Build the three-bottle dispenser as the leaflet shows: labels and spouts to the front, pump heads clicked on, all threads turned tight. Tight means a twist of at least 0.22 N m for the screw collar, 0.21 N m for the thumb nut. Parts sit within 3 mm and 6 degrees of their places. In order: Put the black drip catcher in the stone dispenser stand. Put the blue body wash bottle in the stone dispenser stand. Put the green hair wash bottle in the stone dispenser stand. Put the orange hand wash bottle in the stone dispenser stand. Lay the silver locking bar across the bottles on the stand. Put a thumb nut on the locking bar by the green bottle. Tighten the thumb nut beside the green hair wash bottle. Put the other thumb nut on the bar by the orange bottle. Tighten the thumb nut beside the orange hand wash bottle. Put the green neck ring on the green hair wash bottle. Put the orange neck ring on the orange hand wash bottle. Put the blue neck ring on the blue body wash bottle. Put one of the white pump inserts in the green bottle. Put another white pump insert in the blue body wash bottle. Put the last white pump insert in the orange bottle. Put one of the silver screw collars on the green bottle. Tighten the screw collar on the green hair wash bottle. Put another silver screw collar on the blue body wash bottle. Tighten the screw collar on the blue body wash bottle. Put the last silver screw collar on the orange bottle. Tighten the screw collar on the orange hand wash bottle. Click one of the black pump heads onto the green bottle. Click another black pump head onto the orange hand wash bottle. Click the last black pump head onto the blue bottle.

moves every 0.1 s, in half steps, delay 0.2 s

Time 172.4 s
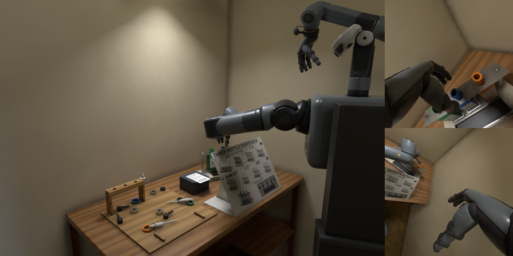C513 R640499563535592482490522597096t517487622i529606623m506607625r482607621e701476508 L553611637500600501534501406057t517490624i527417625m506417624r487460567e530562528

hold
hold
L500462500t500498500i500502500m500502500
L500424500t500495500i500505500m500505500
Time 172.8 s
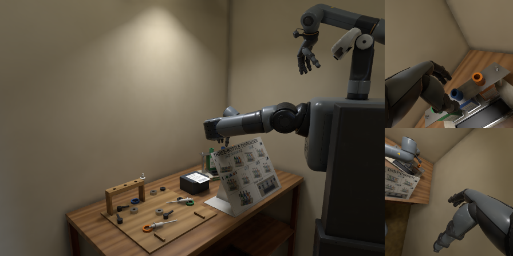C513 R640501563535592482490522597096t517487622i529606623m506607625r482607621e701478508 L553611638500600501534501406057t517490624i527417625m506417624r487460567e529564528

L501406497
L501408497t500496500i500505500m500505500
L500408500t500501500i500501500m500500501
L500410500t500496500i500502500m500502500
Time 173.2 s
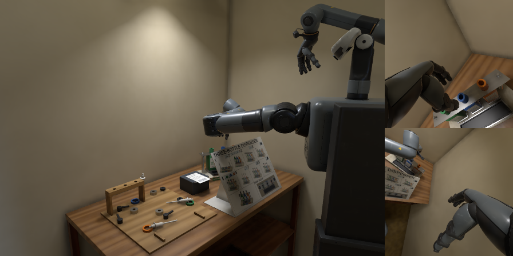C513 R640501563535592482490522597096t517487622i529606623m506607625r482607621e701478508 L553598638500600502534501406050t517487624i527420625m506421624r487460567e528558529

L500410500t500499500m500501500
L500408500t500497500i500502500m500503500e504464514
L499410498i500501500m500501500e505462516
L501416497499500498500e506468517
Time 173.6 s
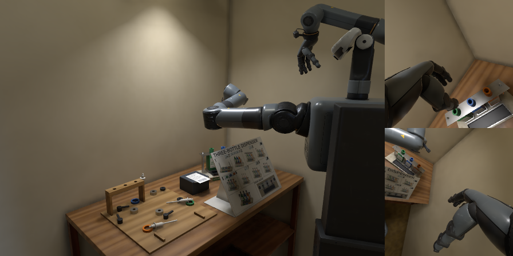C513 R640501563535592482490522597096t517487622i529606623m506607625r482607621e701478508 L553578638500600501534501406045t517484624i526423625m506423625r487460567e528551531

L502448499m500499500
hold
hold
L498502501
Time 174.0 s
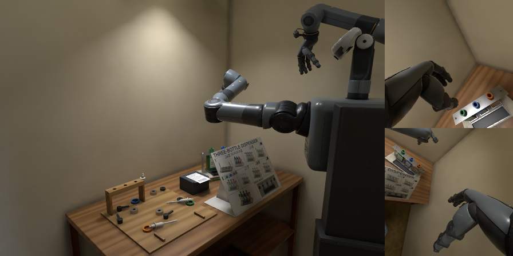C513 R641501563535592482490522597096t517487622i529606623m506607625r482607621e701478508 L553561637500600501534501406043t517483624i526424625m506424625r487460567e530545534

hold
hold
hold
L497508499
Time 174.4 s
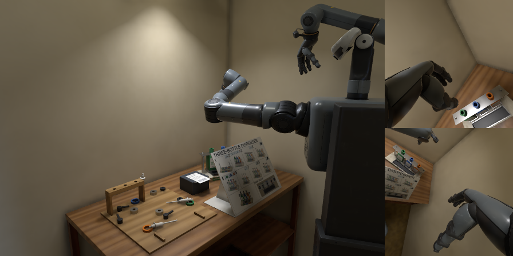C513 R640501563535592482490522597096t517487622i529606623m506607625r482607621e701478508 L553561638500600501534501406043t517483624i526424625m506424625r487460567e530545534

L493522500497502499500
L486536500495506496500
L477550498496508493500
L468564495495508492500e492532484
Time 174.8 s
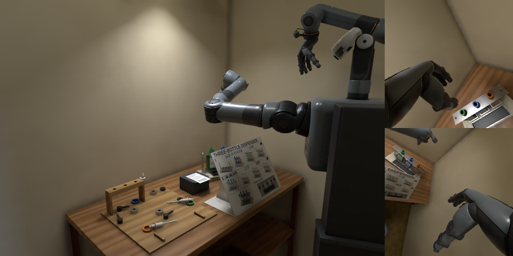C513 R641501563535592482490522597096t517487622i529606623m506607625r482607621e701478508 L552564638500600500534500406043t517483624i526424625m506424625r487460567e530545534

L460574490495508492500
L453584485495506492500
L438590478495506492500
L426594470496504491500
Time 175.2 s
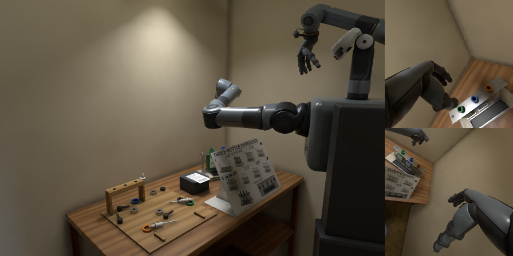C513 R641501563535592482490522597096t517487622i529606623m506607625r482607621e701478508 L546577636506600496527494404043t517483624i526424625m506424625r487460567e528551530

L412596457499502491500
L400594445500500493500e483528437
L391588435501496497500e484520432
L382580421502494499500e487518428
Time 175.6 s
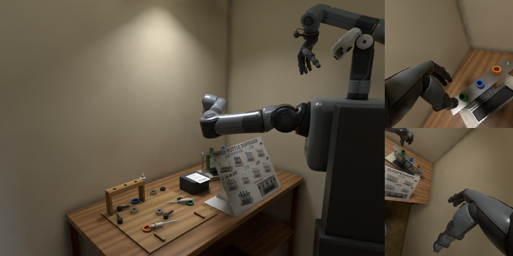C513 R641501563535592482490522597096t517487622i529606623m506607625r482607621e701478508 L530597630513599493524490403043t517483624i526424625m506423625r487460567e525560520

L380570413503492501500e488512427
L377558406502490506500e491504427
L379546402504490509500e492498429
L385532403505490511500e494492435
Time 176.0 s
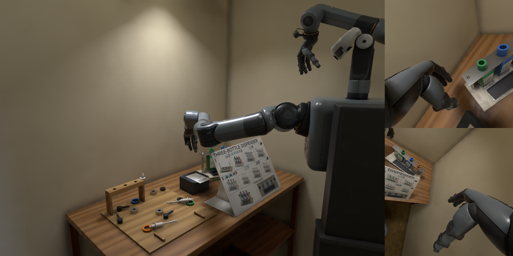C513 R640501563535592482490522597096t517487622i529606623m506607625r482607621e701478508 L505615614515599495528491404043t517483624i526424625m506423625r487460567e522564504

L395522404502488511500e497490440
L409510414500490512500e499488451
L423504426500492512500e500488460
L443500441501494509500e502488466
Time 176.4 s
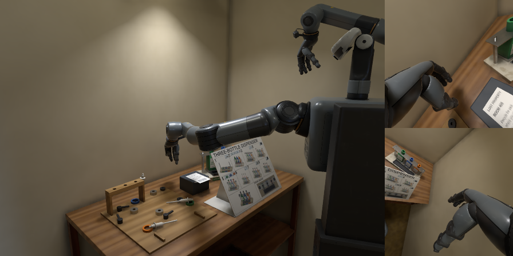C513 R640501563535592482490522597096t517487622i529606623m506607625r482607621e701478508 L479622592508600499536496407043t517483624i526424625m506423625r487460567e520563489

L461498458500496507500e500492478
L479498478e501498490
Le501498497
hold
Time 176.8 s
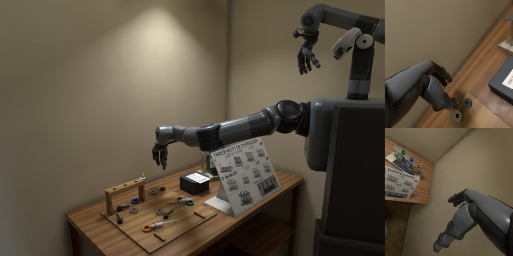C513 R640501563535592482490522597096t517487622i529606623m506607625r482607621e701478508 L465623579501600500540500409043t517483624i526424625m506423625r487460567e520560482

hold
hold
L502542499
L503586501
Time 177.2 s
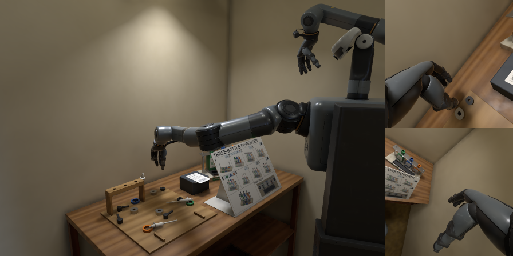C513 R640501563535592482490522597096t517487622i529606623m506607625r482607621e701478508 L464623579500600500541500409043t517483624i526424625m506423625r487460567e520560482

L501592502
L501576502
L502544499
L502512499
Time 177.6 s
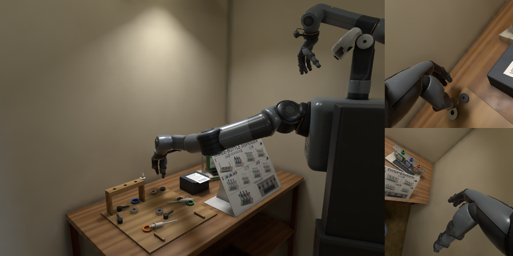C513 R641501563535592482490522597096t517487622i529606623m506607625r482607621e701478508 L464636579501600500541500409043t517483624i526424625m506423625r487460567e522566485

hold
hold
L505512497
R498500501 L510526493
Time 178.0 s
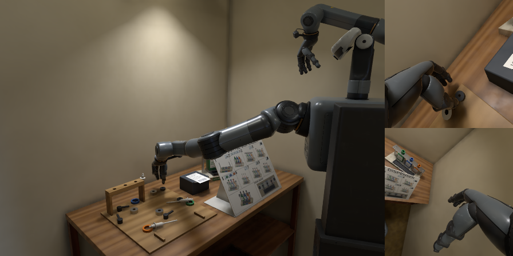C513 R641501563535592482490522597096t517487622i529606623m506607625r482607621e701478508 L464642578500600500541500409043t517483624i526424625m506423625r487460567e523569486

L510532493
L508532495501500502500
L505530497
L503528498
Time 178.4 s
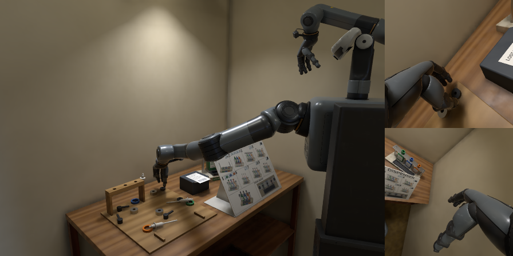C513 R640501563535592482490522597096t517487622i529606623m506607625r482607621e701478508 L466647577501600500541500409043t517483624i526424625m506423625r487460567e524571486

L502524499
L500520500
L500510500
hold
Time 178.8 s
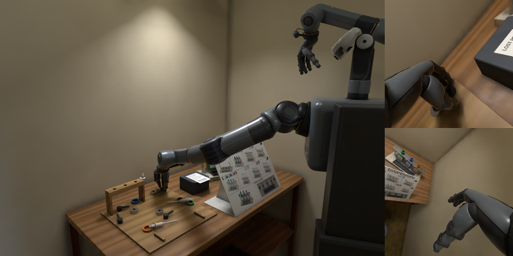C513 R640501563535592482490522597096t517487622i529606623m506607625r482607621e701478508 L466653577500600501541501409043t517483624i526424625m506423625r487460567e525575487

hold
hold
L500504500
L500506500
Li500499500
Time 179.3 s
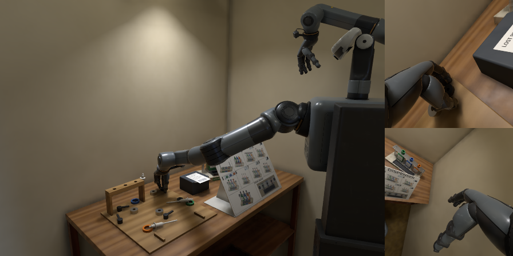C513 R640501563535592482490522597096t517487622i529606623m506607625r482607621e701478508 L466654577500600501541501409043t517483624i526424625m506424625r487460567e525575487

hold
hold
L499500498t500494500i499506500m500506500e494494502
L499496498t500489500i499510500m500511500
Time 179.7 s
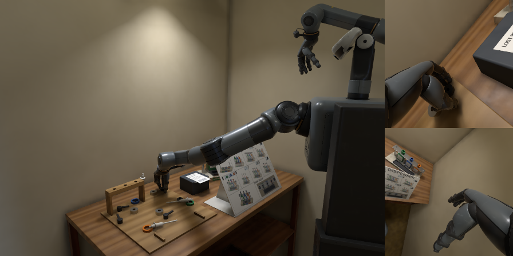C513 R641501563535592482490522597096t517487622i529606623m506607625r482607621e701478508 L466654577500600501541501409043t516483624i526424625m506424625r487460567e525576487

L500496500t501494499i500502500m500503499
Lt501489498i500505499m500505498r500500497
Lt501486497i499507499m500506498
Lt500498501i500504500m500503501r500500501
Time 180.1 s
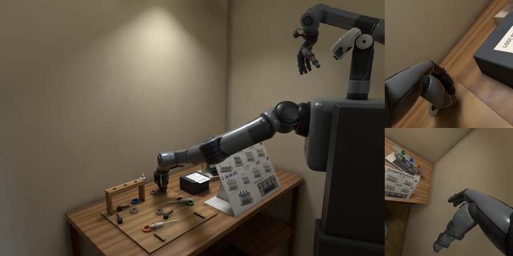C513 R640501563535592482490522597096t517487622i529606623m506607625r482607621e701478508 L466654577500600500541500409028t517475623i526430625m506430624r487460567e525574487

Lt500502500i500499500m500500501r500500502
Lt500496499i500501499m500502499r500499500
Lt501490497i500503499m500504498r500500497
Li500504499r500500497
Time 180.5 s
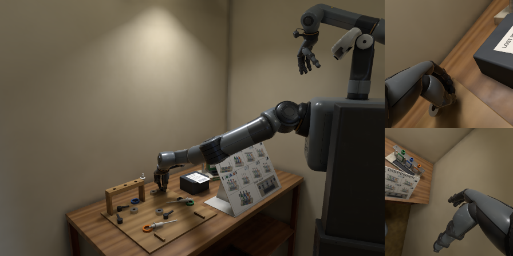C513 R640501563535592482490522597096t517487622i529606623m506607625r482607621e701478508 L466654577500600501541501409024t517473623i525433624m506432625r487460566e525574487

Lt501489497i500506499m500506498r500500497
Lt501490498r500500497
Lr500500497
L500496500m500506498r500500497
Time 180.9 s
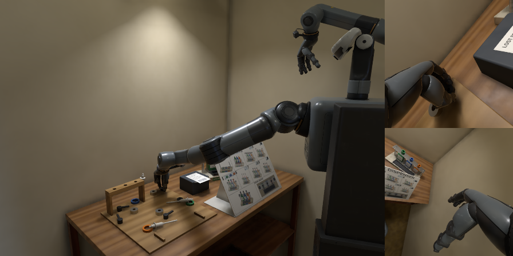C513 R640501563535592482490522597096t517487622i529606623m506607625r482607621e701478508 L466654577500600501541501409021t517470623i525434624m506432624r487459562e525574487

L500492500r500499497
L500476500498496501500
L500458500498492501500
L505434504500484500500r500499499
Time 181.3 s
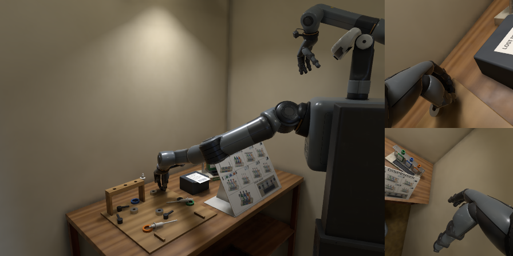C513 R640501563535592482490522597096t517487622i529606623m506607625r482607621e701478508 L466652577500600500541500409021t517471623i525434624m506433624r487459558e524574487

L514418510502476499500
L527414523500470500500
L539420534500468500500
L552432547500468500500
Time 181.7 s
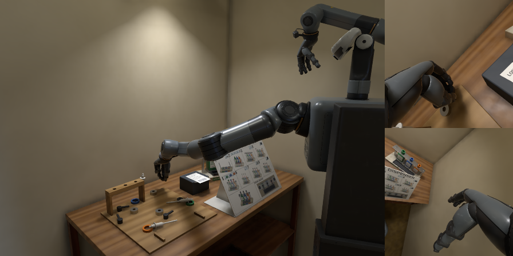C513 R640501563535592482490522597096t517487622i529606623m506607625r482607621e701478508 L468637579500600500554500416021t517471623i525434624m506433624r487458557e523569482

L562446555500468500500
L568456561500468500500
L572464563500470500500
L573472565500470500500e498500563
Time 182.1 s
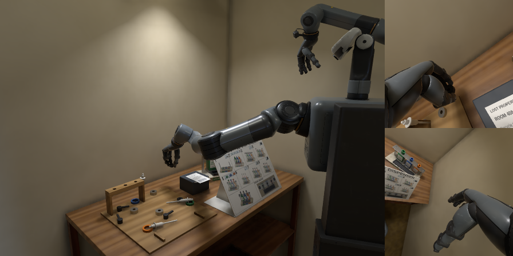C513 R640501563535592482490522597096t517487622i529606623m506607625r482607621e701478508 L481624589500600500572500431021t517471623i525434624m506433624r487458557e523569484

L574478567500468500500e500498574
L576482565500468500500e506500579
L576484565500470500500
L576484565500470500500
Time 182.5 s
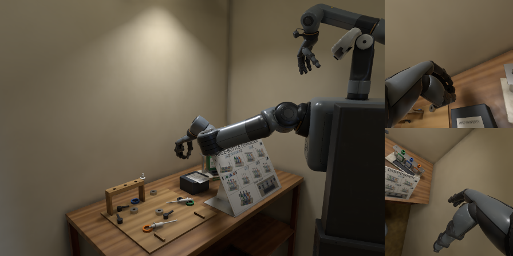C513 R640501563535592482490522597096t517487622i529606623m506607625r482607621e701478508 L497618603500600500587500450021t517471623i525434624m506433624r487458557e523570497

L576484565500470500500
L571482562500472500500
L566484555500474500500
L549496540502482499500
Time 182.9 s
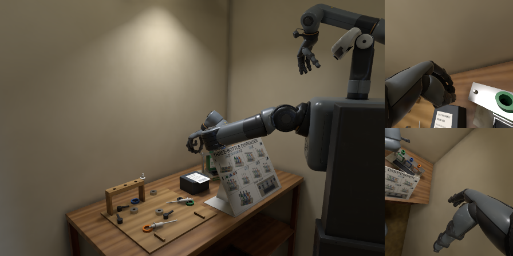C513 R640501563535592482490522597096t517487622i529606623m506607625r482607621e701478508 L513615617500600500596500472021t517471623i525434624m506433624r487458557e527571517

L527508523502490499500
L511508510
hold
hold
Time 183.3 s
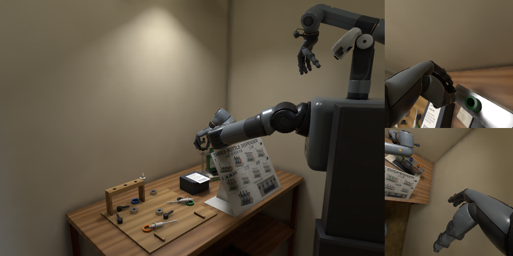C513 R641501563535592482490522597096t517487622i529606623m506607625r482607621e701478508 L522615625500600500599500484021t517471623i525434624m506433624r487458557e534574530

hold
L499506503
L499510506
L499508506
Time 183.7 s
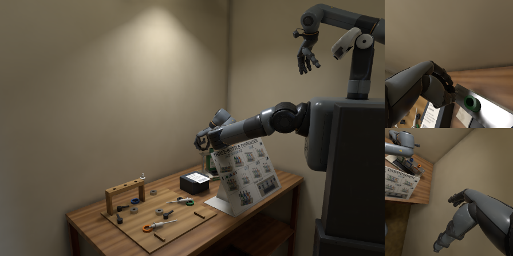C513 R640501563535592482490522597096t517487622i529606623m506607625r482607621e701478508 L522615625500600500599500484021t517471623i525434624m506433624r487458557e535574531

L499506503
L500510500
L500512500
L500508500
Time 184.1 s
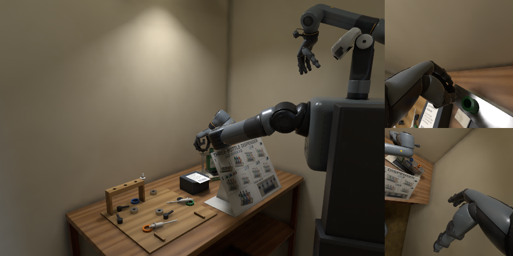C513 R640501563535592482490522597096t517487622i529606623m506607625r482607621e701478508 L521617626500600500599500484021t517471623i525434624m506433624r487458557e536575531

hold
hold
L500506500
L500510500
L500508500
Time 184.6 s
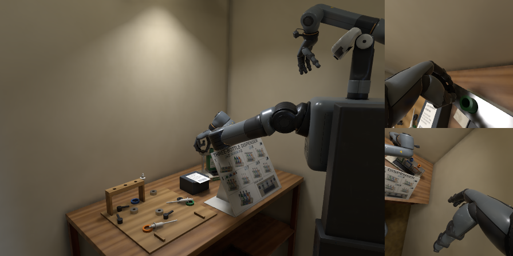C513 R640501563535592482490522597096t517487622i529606623m506607625r482607621e701478508 L521619626500600500599500484021t517471623i525434624m506433624r487458557e536575531

hold
L500506500498500501500
hold
hold
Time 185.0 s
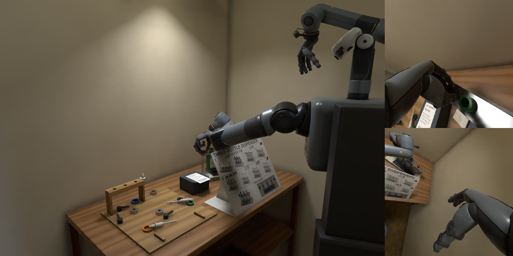C513 R641501563535592482490522597096t517487622i529606623m506607625r482607621e701478508 L521620626500600501599500484021t517471623i525434624m506433624r487458557e536576531

L500506500500524500500t501487496m500507498r500499499e480488477
L500506500500550500500t501485495i500506498m500508497
L499504498499560498500t501484495
L499504498499560498500i500506499
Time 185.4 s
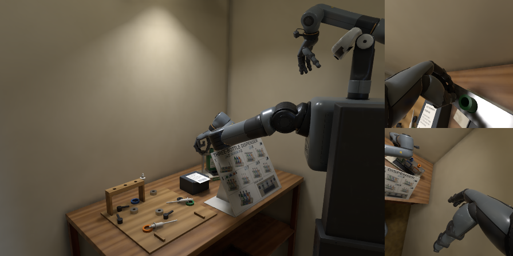C513 R641501563535592482490522597096t517487622i529606623m506607625r482607621e701478508 L521620626499600500597501477020t517471623i525435624m506433624r486457557e535575530

L497504499500560500500
L497504499500560500500
L497504499499558498500
L497504499499560498500e480472470
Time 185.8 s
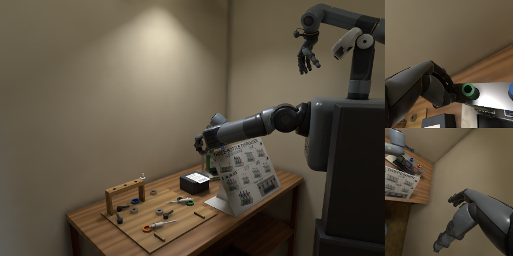C513 R641501563535592482490522597096t517487622i529606623m506607625r482607621e701478508 L522620626499600500578501437020t517471623i525435624m506433623r486457556e528570520

L497506499500560500500
L496504500500560500500
L496504500498560501500
L496504500498560501500
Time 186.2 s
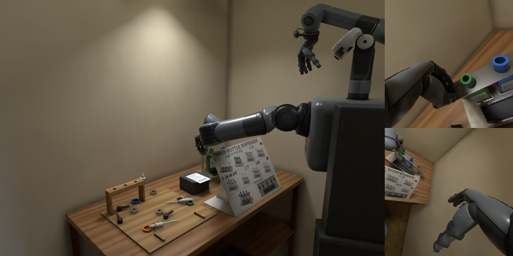C513 R641501563535592482490522597096t517487622i529606623m506607625r482607621e701478508 L522620625500600500543500410020t517471623i525435624m506433623r486457556e524565513

L496504500499560498500
L496504500499556498500
L498504501500536500500
L498504501
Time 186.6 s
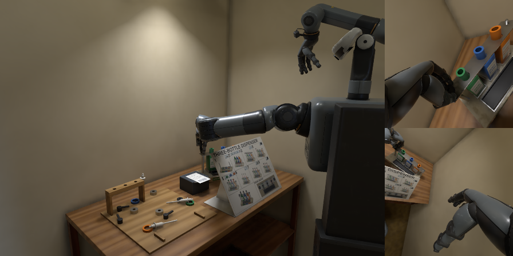C513 R641501563535592482490522597096t517487622i529606623m506607625r482607621e701478508 L522620625500600500500500400020t518471623i525435624m506434623r486457556e522560512

hold
hold
Lt500492498i500503499m500504499
Lt501500500i500501500m500501500
Lt500501500i500499500m500499500
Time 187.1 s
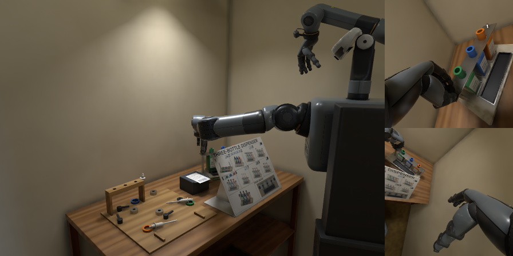C513 R641501563535592482490522597096t517487622i529606623m506607625r482607621e701478508 L522619625500600500484500401020t518471623i525435624m506434623r486457556e522560513

L497506499500494500500t500501500i500498500m500498500
L497504499500464500500t500501500i500497500m500497500e502524489
L498502501500432500500t500502500i500497500m500497500
L499498503500416500500i500498500
L501498502501410502500m500501500
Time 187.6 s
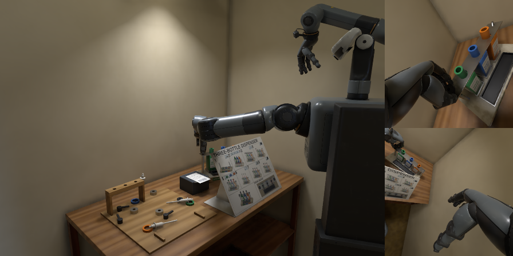C513 R640501563535592482490522597096t517487622i529606623m506607625r482607621e701478508 L521620625500600500496500400025t518473623i525433624m506431624r486457556e523562512

L501498502501406502500t500501500i500499500m500501500r500501501
L504498502503406501500t500501500
L504498502501406502500
L503498501499404503500m500499500r500501503
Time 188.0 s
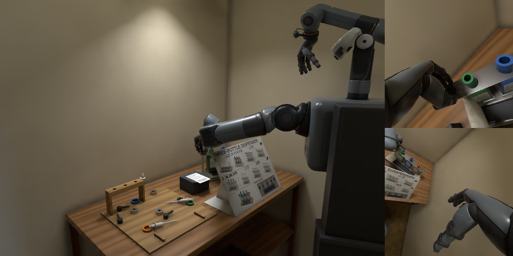C513 R640501563535592482490522597096t517487622i529606623m506607625r482607621e701478508 L521620625500600500559499419028t518475623i526430624m506431624r486457556e525568515

L503498501499406503500t499501500i500499500m500499501r500501505e547518577
L503498501500414500500t499502500m500499501r500502506
L502496499500448500500r500501505
L503498498498482501500m500499500r500501504
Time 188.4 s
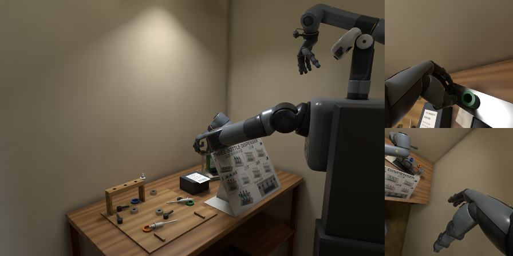C513 R640501563535592482490522597096t517487622i529606623m506607625r482607621e701478508 L521620626500600501598500478030t518476623i526430624m506430624r487459560e534575529

Lr500500503
hold
L500500500
hold
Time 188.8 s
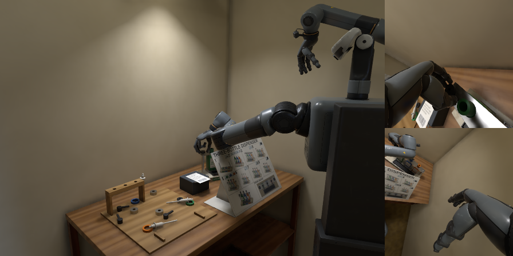C513 R641501563535592482490522597096t517487622i529606623m506607625r482607621e701478508 L521620626500600500600500502032t517478623i526429624m506429624r487460566e539576535

Lt500496500i500504500m500505500
hold
Lt500496500i500504500m500505500
Lt500497500i500502500m500499500
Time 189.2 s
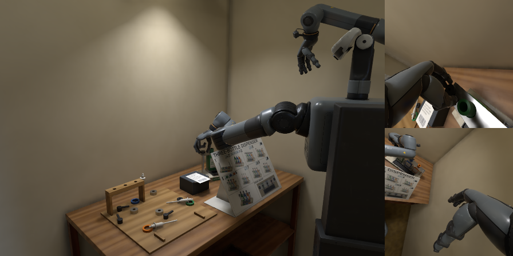C513 R640501563535592482490522597096t517487622i529606623m506607625r482607621e701478508 L521620626500600500600500501031t517477623i526430624m506430624r487460566e539576535

Lt500497500i500499500m500499500
Lt500498500i500501500m500503500
Lt500492498i500505499m500506498r500500498
Lt501489497i499508498m500508497r500500497
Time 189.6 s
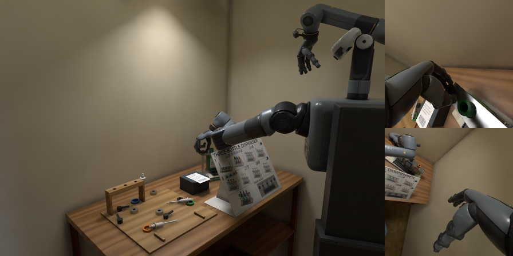C513 R640501563535592482490522597096t517487622i529606623m506607625r482607621e701478508 L521620626500600500600500501025t517473623i525432625m506432625r487460566e539576535

L500500500500522500500
L498500501500560500500t501489497i499507498m500507498r500500497
L497500499499588498500r500500497
L497500499499598498500t501487497r500500497e446460423
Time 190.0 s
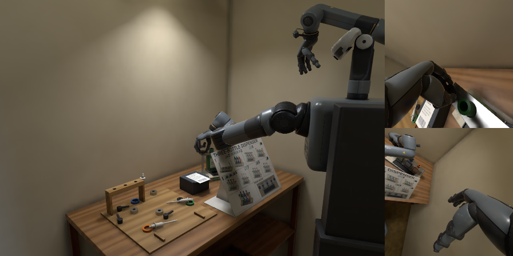C513 R640501563535592482490522597096t517487622i529606623m506607625r482607621e701478508 L521620626499600500600501495022t517472623i525434624m506434624r487460564e537576534

L498500501500600500500t501485496i499507499m500507498r500500497
L498502501500600500500t501483495i499508498m500508497
L498502501499598498500r500499497
L497502499499596498500
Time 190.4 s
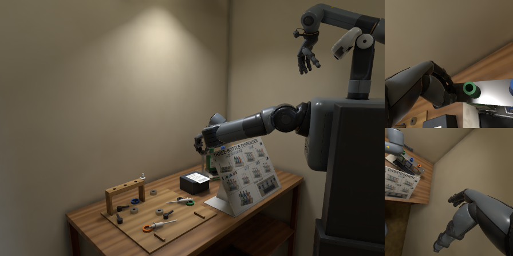C513 R640501563535592482490522597096t517487622i529606623m506607625r482607621e701478508 L521620625500600499572500431021t517472623i525435624m506435624r487460560e527568518

L498502501502572499500
L498500501502534499500t501483495r500499499
hold
hold
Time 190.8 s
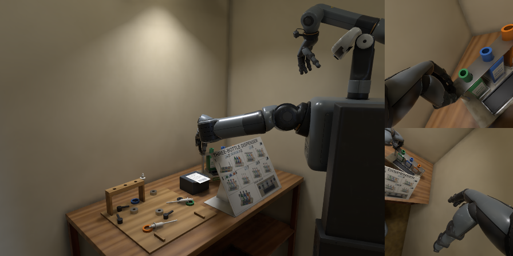C513 R640501563535592482490522597096t517487622i529606623m506607625r482607621e701478508 L522620625499600500514500401021t517472623i525435624m506435624r487459557e523561512

Lt501487496i500505498m500506498r500499500
Lt500495499i500502499m500502499r500500501
L498502501500498500500t500501500i500499500m500499500r500501500
L498502501500492500500t500501500i500499500r500501500
L500502500500460500500t500501500i500498500m500498500e506522501
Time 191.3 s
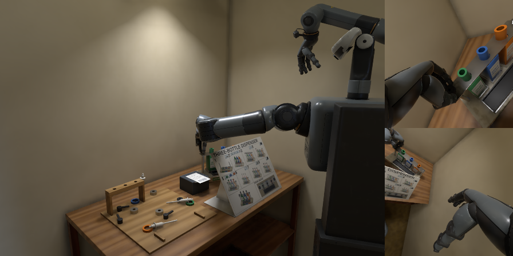C513 R640501563535592482490522597096t517487622i529606623m506607625r482607621e701478508 L521620625500600500510500401022t517473623i525435624m506435624r487458557e522561512

L500500500500424500500t500502500i500497500m500497500
L500500500501404502500t500503500i500497500m500497500
L501498502501398502500t500502500
L503496501501396502500
